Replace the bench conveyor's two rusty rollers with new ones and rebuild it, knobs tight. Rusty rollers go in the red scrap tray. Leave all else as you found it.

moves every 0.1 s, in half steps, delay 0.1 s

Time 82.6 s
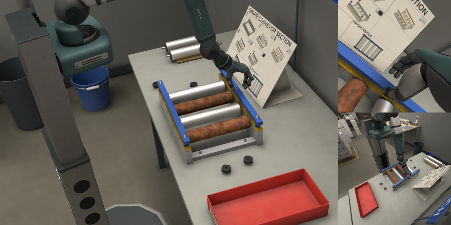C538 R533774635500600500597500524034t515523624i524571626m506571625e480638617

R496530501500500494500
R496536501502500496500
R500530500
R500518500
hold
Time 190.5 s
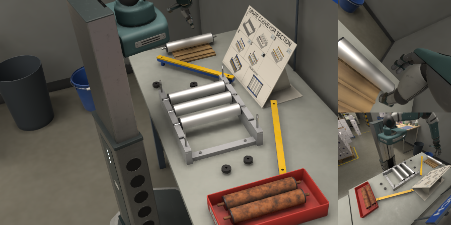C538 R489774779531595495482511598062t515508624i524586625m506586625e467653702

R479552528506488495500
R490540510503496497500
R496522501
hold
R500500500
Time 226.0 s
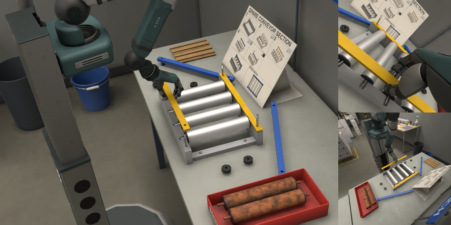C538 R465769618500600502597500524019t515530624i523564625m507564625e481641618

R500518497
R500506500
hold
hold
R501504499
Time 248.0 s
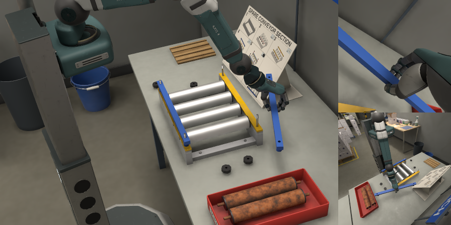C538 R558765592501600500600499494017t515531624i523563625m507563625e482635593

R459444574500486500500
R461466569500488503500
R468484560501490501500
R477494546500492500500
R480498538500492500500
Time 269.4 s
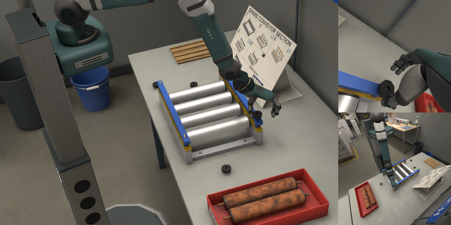C538 R550775590500600500600500494065t511503624i524582625m506583625e483643591

R531500512500498500500t507507501
R533500500t504510500
R530500488500502500500t500511500
R523498478500504497500t496512500
R514498471500504497500t494510500
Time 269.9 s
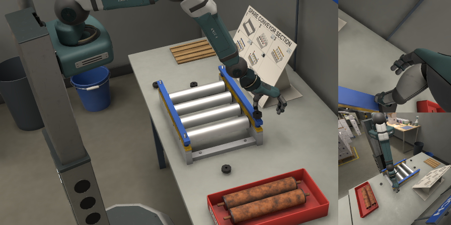C538 R557775591499600500600501493061t526507624i524582625m506583625e484646591

R501500466500504500500t489508500
R488502470500504500500t487501500
R478502479500502500500t488497500
R471502492t490493500
R470502503t493490500
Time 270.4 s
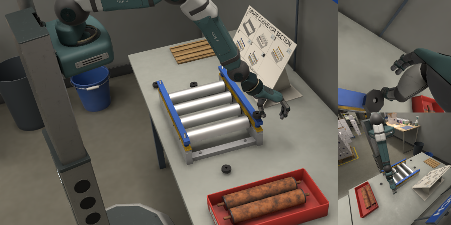C538 R555775584500600500599500489047t514521624i524582625m506583625e483645588

R470502512t497488500
R477502522500496500500t501488501
R486502529500494500500t505490501
R502500531t508493501
R512500530500496500500t510497501
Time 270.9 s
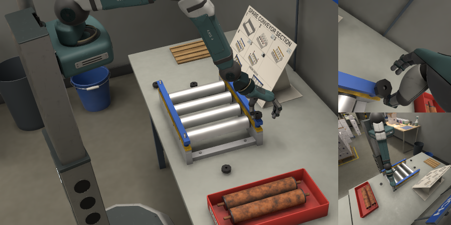C538 R550775588500600500600500492061t506506624i524582625m506583625e483643590

R523500522500496500500t510502501
R531500512500498500500t509506501
R533500500t506510500
R530500491t502513500
R520498492t497515500
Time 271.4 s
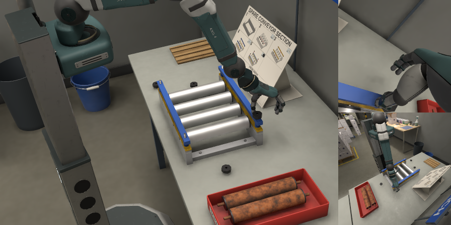C538 R555775592499600500600501494067t523501624i524582625m506583625e484646592

Rt495512500
Rt493509500
R501500499500500500500t491505500
Rt489502500
Rt488500500
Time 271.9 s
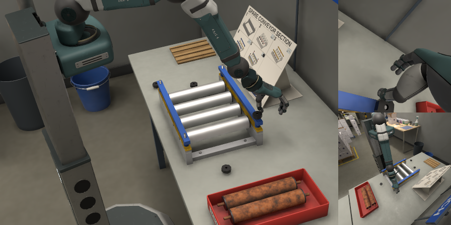C538 R557775591500600500600500494051t522516624i524582625m506583625e484646592

Rt488498500
R500502497t489496500
R500502494500500500500t489494500
R500502492t490492500
R500502489500502500500t490490499
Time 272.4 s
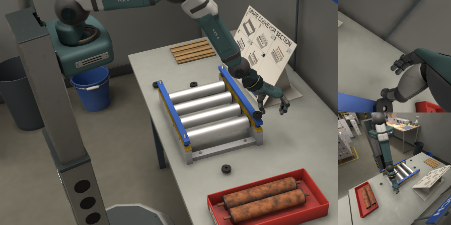C538 R558775590500600500600500493049t516518624i524582625m506583625e484646591

R499504487t490489499
R498504489t490488499
R495504488500500500500t491487499
R490504490t492486499
R490502493500500500500t499488499
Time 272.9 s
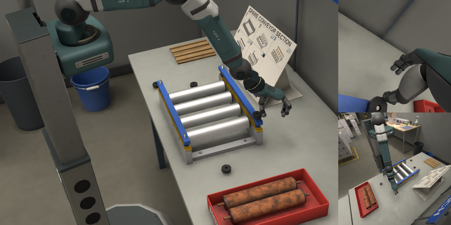C538 R559775586500600500600500491054t508514624i524582625m506583625e484647589

R490502493500502500500t501488500
R489502491t503488500
R486504491t504488500
R485504495t506489500
R487502495500502500500t508493500
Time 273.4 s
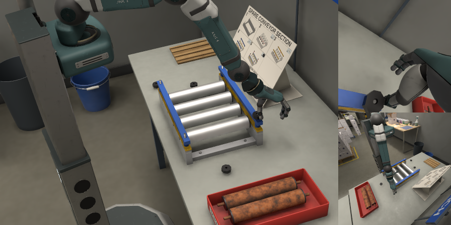C538 R557775584500600500600500490061t508507624i524582625m506583625e484646588

R486502497t509494500
R483502497t509494500
R482502498t510493500
R503498503500500500500t510492500
Rt510490500
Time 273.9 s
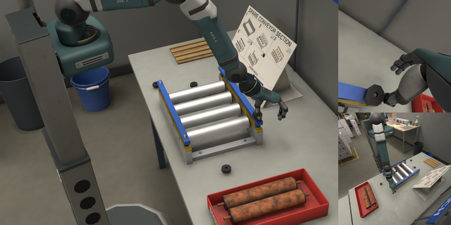C538 R555775583501600500599499490055t512512624i524582625m506583625e483645588

Rt511492500
hold
R496500501t513495501
Rt514496501
R496496498t515496501
R496490498t516496500
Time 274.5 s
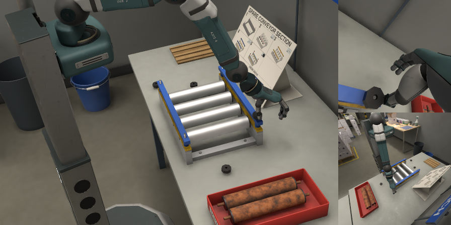C538 R556775584501600499600499491059t510509624i524582625m506583625e483645588

R497480500t517496500
R497470500t518496500
R497470500t518497500
Rt508499499
R500496494t492504500
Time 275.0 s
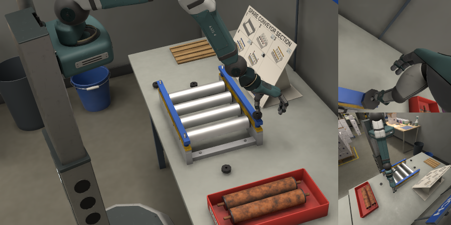C538 R555769585501600499600499490061t527506624i524582625m506583625e483640588

R502500493t489504500
R500500494t491503500
R497500500499498499500t495502500
R496500504496494498500
R491500505492488500500t499502500i499499500m500498500
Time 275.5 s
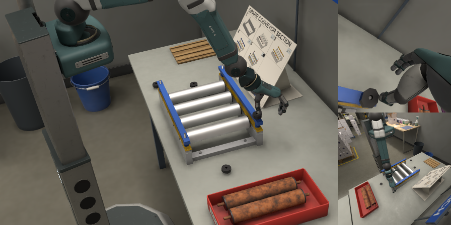C538 R555769584501600498600498492057t515511624i524582625m506583625e483640588

R486500508487482501500t500501500m500499500
R481502512483476499500t500502500m500499500
R478504515482472498500t500508499i500496500m500496499
R478502515479472498500t500503500i500499500m500498500
R475502515479470498500t500509499i500495500m500495499
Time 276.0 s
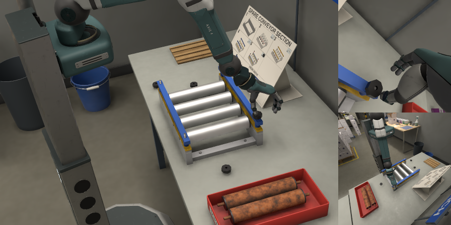C538 R550770586505598483599498515048t515516624i523580625m506579625e483638590

R477504513479472498500t500498500i501500500m500501500
R478504512482474498500m500501500
R483504511485480498500t500497500i500501500m500501500
R487510507489486497500
R493518504493490498500t500503500i499499500
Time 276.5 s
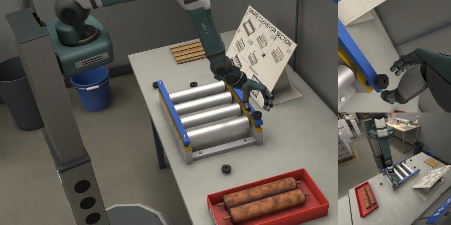C538 R545771589513594469593499536049t515515624i524579625m506579625e483638593

R497526503t501511499i500495499m500495499
R499526501t500504500i500498500m500499500
R500514500500500500500t501512498i500494499m500494499
Rt499495501i500501501m500500501
hold
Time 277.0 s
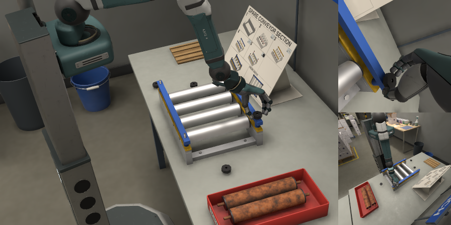C538 R545776589513594468593500538036t516523623i524574625m506575624e483642593

Rt499496501i500492501m500492501
Ri500488500m500489500
Ri500487500m500488500
Rt500504499i500498499m500500499
Rt501515497i499494497m500497497
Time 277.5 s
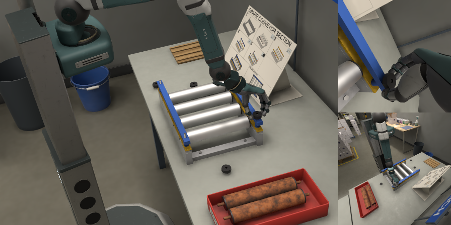C538 R545775589514594468593500538032t515520624i524568626m506566626e483642593

Rt502528492i498488495m499491495
R497500500t504537486i497481493m499484493
Ri497480494
R499498501501502501500t504535486i497478493m500483493
R500498500504506502500
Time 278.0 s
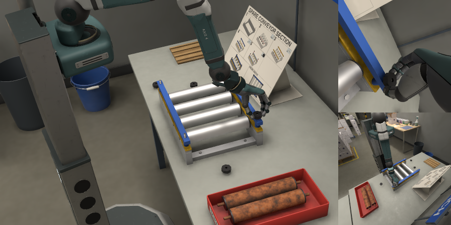C538 R545776589513594468593500537027t516526623i523569625m506566624e483642593

R500498500510512502500t503534486i498477492
R501498499514518503500t503535486
R501498499518522505500t503531488i498480493m499485494
R501498499521526505500t505535486i496479493m499484494
R502498496521528505500t506532488i496481494m499486494
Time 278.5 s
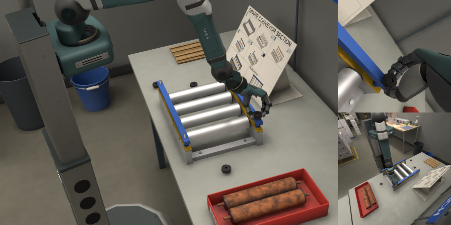C538 R545776589505598480598499520025t512526623i525567625m507565624e483641592

R502498496523530504500t507526491i497484495m499489496
R500498494523530501500t508528491i497484495m499488496
R500498494521530499500t510532488i497482494m499487495
R500498494521530499500t511535486i496480493m499485494
R500498494521532499500t512535486
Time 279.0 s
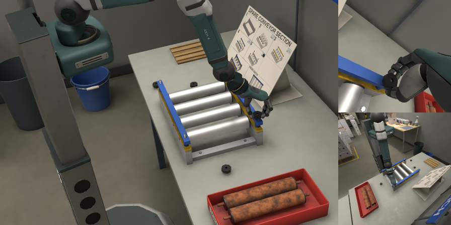C538 R545776588500600500600500492024t509526623i525566625m506564624e483641590

R500498494521532497500
R499498496521530494500
R499498496521530494500t513535485
R499500496519528494500
R499500496516524493500t515535485
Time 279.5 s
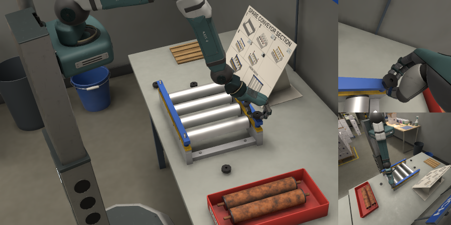C538 R545776588507598519594500465023t508527623i524565625m505564624e483642588

R499500496512518495500
R500500497509512497500
Rt516535486i496480492
R501500499501502499500
Rt517535485
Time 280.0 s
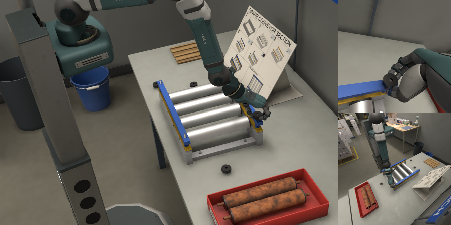C538 R545776588511596524590500457023t509527623i523566625m505564623e483642588

hold
R501500499500500500500t510521494i499488496m500492497
R503498500496494501500t500502500i500499500m500499500
R504498502491488503500t499498500i500502500m500502500
R503500503487482504500t500497500i499504500m500504500
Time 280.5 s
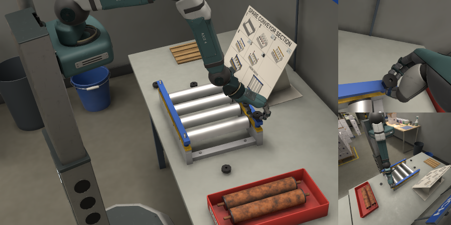C538 R545775588509597521592500461027t509524623i523567626m505564624e483642588

R501500504483476505500t502492500i500509500m500510501
R503500506480472505500t504489500i500512500m501516501
R501500504480470505500t505491501i501508500m501511502
R501500504480470505500t504497501m501505501
R501498504479470503500
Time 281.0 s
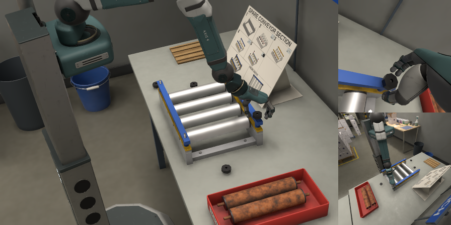C538 R545776588501600504599499486050t514513624i524578626m506579625e483641590

R500500506479470501500
R500500506479470501500t501501500
R498500504479470501500
R498500504479470498500
R498500504479472495500
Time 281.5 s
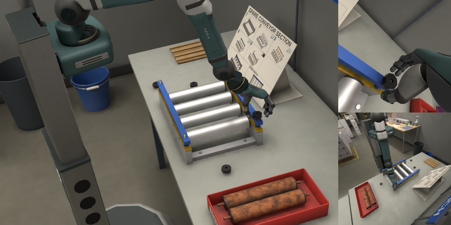C538 R545775589503599484599499515048t515515624i524578626m506578625e483641591

R497500506479472495500
R497502506480474496500
R498502504483478497500t500505500i500495500m500495500
R499500501487484495500
R499500501493492498500t500505500
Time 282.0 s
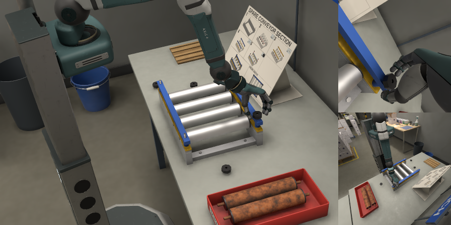C538 R545775589513594469593499536042t515518624i524575626m506575625e483642593

R499500501497496500500t501508499i499496499m500496499
R500500500t500501500i500499500m500499500
hold
Ri500490500m500490500
Ri500488500m500488500
Ri500491500m500491500
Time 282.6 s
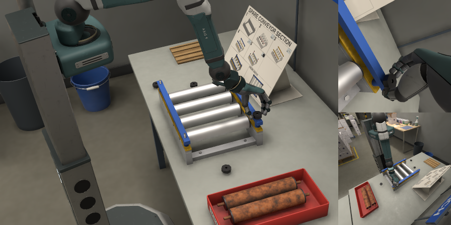C538 R545775589513594468593500538032t515521624i524568626m506568625e483642593

Rt501510499i499498499m500500499
Rt502525494i498493497m500495496
Rt504538487i498486494m499488493
R500500500503502500500t504537485i498482493m499484492
R501500499506506500500t505538485i497478492m499481492
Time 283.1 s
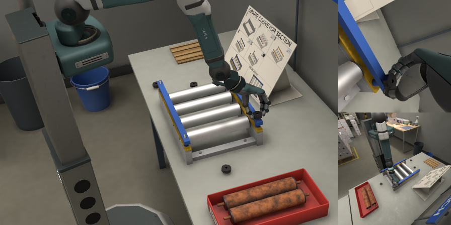C538 R545776589513594468593500538026t515526624i524567625m506566625e483642593

R501498499510512502500
R503498497515518505500
R503498494518524505500t507538484
R503498494521528505500
R503498494523530504500
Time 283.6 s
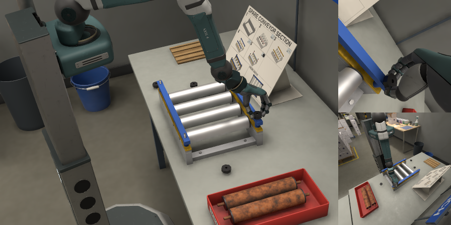C538 R545776589506598479597499522025t511525624i524565625m506565624e483641592

R502498493521530502500
R500498492523530501500t513539483i497482493
R500498492523532501500
R500498492521532499500t516539483
R499500490523532498500
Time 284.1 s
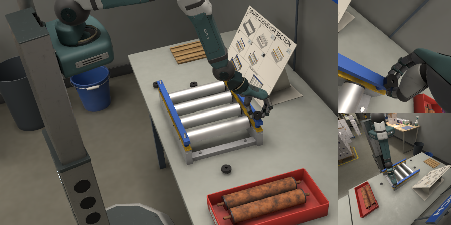C538 R545776589501600498600499495024t507525624i524564625m506565624e483641590

R499500490521532497500
R497500491523532495500
R497500491521532494500t518539483i497481493
R497500491521530494500
R499502493519524494500
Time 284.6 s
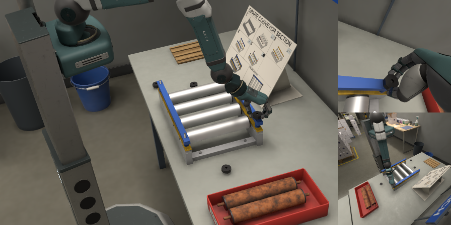C538 R545775589507598517595499467024t506526623i524564625m506566624e483642589

R497502494513518496500t520539483m499481492
R497502494509512497500
R500502494506508497500t522539483i496480492
hold
Rt523539483
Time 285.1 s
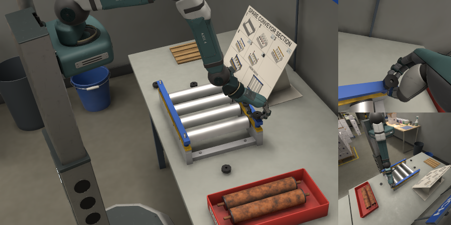C538 R545775589512596524590499457024t506526623i524564626m506566624e483642588

Rt524539482
Rt515523493i498488496m499489496
Rt501502500i500499500m500499500
Rt499498500i500502500m500502500
Rt500497500i500504500m500504500
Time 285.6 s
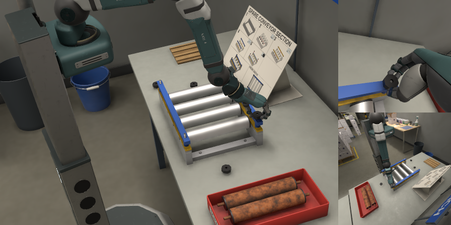C538 R545775589512596524590499457026t506525623i525565626m506567625e483642588

Rt503492500i500510499m500509500
Rt507490500i500513499m500512500
Rt509492501i499509500m500507501
Rt506498501i499503500
R499492499t503498500i499503500m500503500
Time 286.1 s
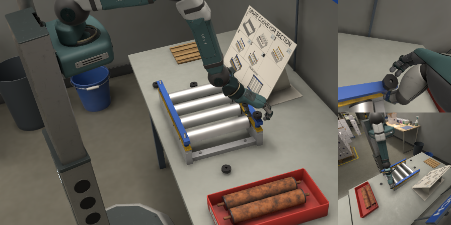C538 R545776588512596524590500456048t513515624i524578625m506578625e483643588

R499476499t501499500
R496468496499500501500t501496500i500505500m500505500
R488472484497500503500
R477482467494500503500
R465494448491500503500
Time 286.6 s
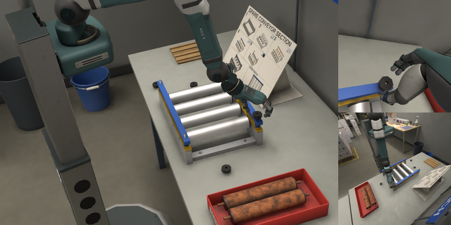C538 R543770585512597523590500456056t515512624i524582625m506582625e482636586

R457504439490498504500
R458504440488498505500
R464504452490500504500
R473502465494500503500
R477500469494500503500
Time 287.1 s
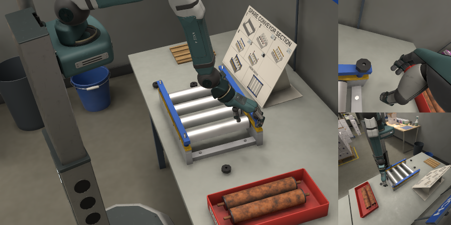C538 R533770571509599514590498457056t515511624i524583625m506583625e479634577

R469500464493500504500
R465500462493500504500
R471502469494500503500
R475510474494498503500
R471526472493498504500
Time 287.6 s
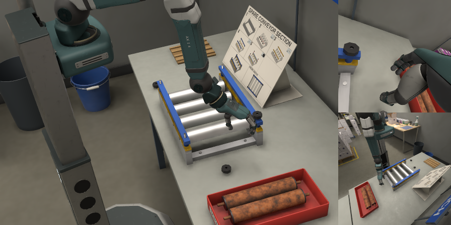C538 R525771562506599509590498457056t515511624i524583625m506583625e478633571

R464546468494500505500
R459568462494500505500
R459578465493498504500
R460580469493498504500
R467568473494500503500
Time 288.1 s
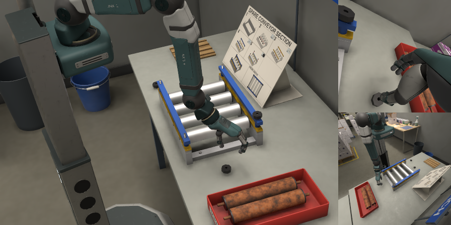C538 R515787553501600502591500459056t515511624i524583625m506583625e478649564

R477550481496500501500
R485530487
R493512493499500501500
hold
hold
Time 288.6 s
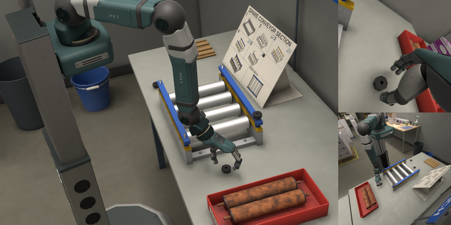C538 R510796549500600500591500458056t515511624i524583625m506583625e477656561

hold
R501508504
R503516509500498500500t500502500i500499500
R504526510t501507500i500497500m500497500
R504530507t500504500i500496500m500496500
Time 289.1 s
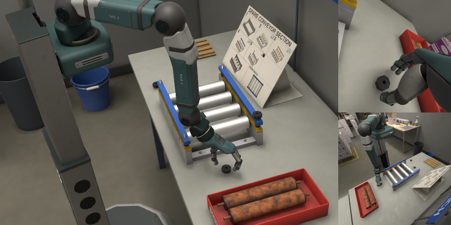C538 R511800551500600500591500459054t515513624i524582625m506582625e477659562

R501528504t500506500
R500522503t500499500i500498500
R500512500t500507499i500497500m500497499
Rt500498500i500499500m500499500
hold
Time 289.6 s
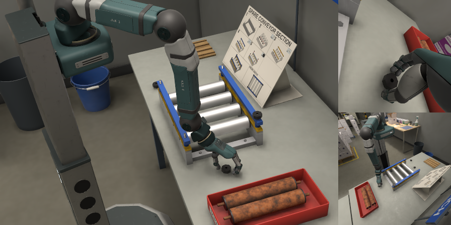C538 R511805551500600500591500460044t515518624i524577625m506578625e477664562

Rt500504500i500494500m500495500
Rt500511500i500488500m500488500
Ri500488500m500488500
Rt500510500i500490500m500489500
Rt500497500i500501500m500498500
R500500500500500500500t501506499i499496499m500498499
